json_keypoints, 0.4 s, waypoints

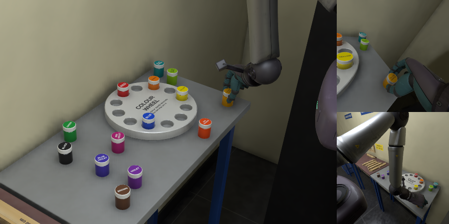R 406 -250 899, 26 -13 -96, 36 -91 22, 30, tips 15 23 125, 24 69 126, 6 69 125, -10 40 66, -22 39 60. Camera 165 907 1612, 29 -78 -56, -92 -38 5
{"arm": {"points": [374.8, -234.7, 1014.4, 396.5, -227.4, 893.9, 414.6, -273.1, 904.9], "thumb": [14.8, 23.4, 124.6], "index": [24.2, 68.6, 125.8], "middle": [5.9, 68.9, 125.4], "ring": [-10.2, 40.1, 65.7], "little": [-21.7, 38.8, 59.7]}}

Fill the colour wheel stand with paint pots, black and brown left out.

{"arm": {"points": [374.9, -234.8, 1018.4, 399.6, -235.3, 899.8, 411.5, -265.2, 907.0], "thumb": [15.9, 39.5, 120.3], "index": [23.1, 60.4, 122.8], "middle": [5.9, 60.6, 122.7], "ring": [-10.1, 40.0, 60.4], "little": [-20.1, 39.9, 54.3]}}
